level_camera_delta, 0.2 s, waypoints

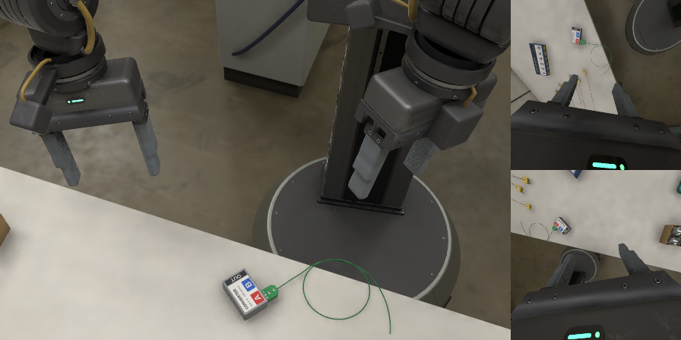R -156 509 379, 13 97 -21, -99 12 -7, 80. L 133 453 333, -16 98 -10, 84 19 51, 64. Camera 695, 0 80 59, 100 0 0

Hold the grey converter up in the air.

R513514504493494497496 L488512501501480507494
